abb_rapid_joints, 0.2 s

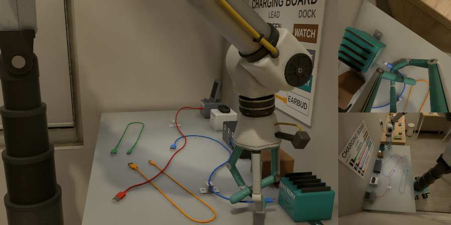R joints 48 86 -86 84 -89 45 11, 388 -569 6, 13 0 -99, -96 24 -12, 31, tips 0 53 154, 6 -2 168, -6 -3 168. Torso joints 447. Base. Camera -8 -1017 362, 40 88 -27, 91 -41 0
MoveAbsJ [48.4,85.7,-86.2,83.6,-88.7,44.6,11.1], vmax, fine, tool0;
g_MoveTo 31.0;
Set_thumb [0.0,53.3,154.3];
Set_index [6.0,-1.7,168.0];
Set_middle [-5.5,-2.5,168.2];
Set_torso [447.3];
Set_base [0.0,0.0,0.0];

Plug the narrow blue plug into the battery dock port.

MoveAbsJ [48.6,85.5,-86.1,83.3,-88.9,44.8,11.2], vmax, fine, tool0;
g_MoveTo 35.3;
Set_thumb [0.0,52.8,155.0];
Set_index [-8.0,-3.3,161.5];
Set_middle [9.0,-2.9,161.5];
Set_base [0.1,-0.2,0.0];
